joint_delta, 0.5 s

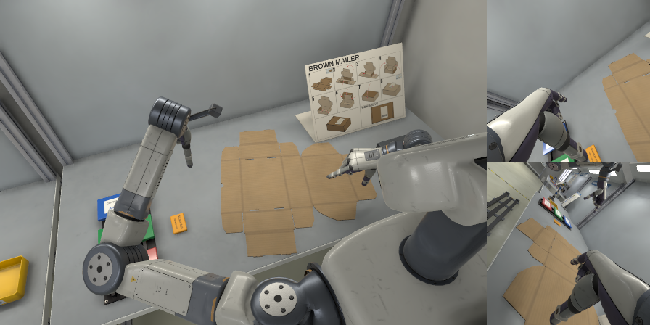R joints 11 50 -9 131 79 -67 -28, 426 -167 105, 22 22 -95, 35 89 29, 72, tips 15 -12 123, 15 105 124, 6 43 75, -10 40 66, -21 39 59. L joints 74 53 -43 105 62 -97 38, 578 290 272, 0 0 -100, -100 0 0, 72, tips 15 12 123, 15 -106 124, 6 -43 75, -10 -40 66, -21 -38 60. Torso joints 612. Base. Camera -62 303 868, 65 -18 -74, -33 -94 -5

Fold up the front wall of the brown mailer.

R491500512509535462542499t500500500i500500500m500500500r500500500l500500500 L501499500499500499500499t500500500i500500500m500500500r500500500l501500500 T499 B500500500
